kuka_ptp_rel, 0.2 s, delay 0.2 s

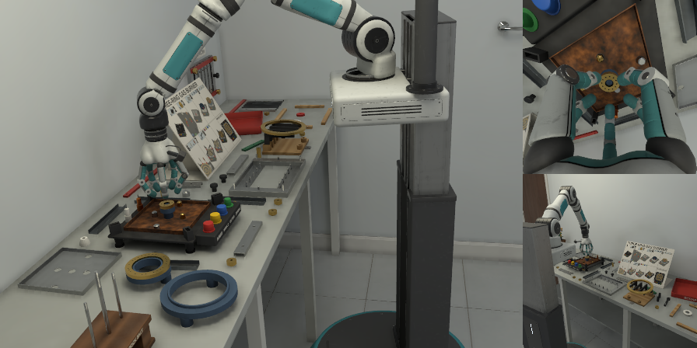R joints -17 53 86 0 41 20, 635 180 128, 0 0 -100, 100 -4 0, 49, tips 0 -34 146, 30 -10 145, 19 26 145, -19 26 146, -30 -10 146. Torso joints 869. Base. Camera 202 1596 735, 11 -92 -37, -99 -8 -8

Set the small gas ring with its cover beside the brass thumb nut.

GRIP(56.4)
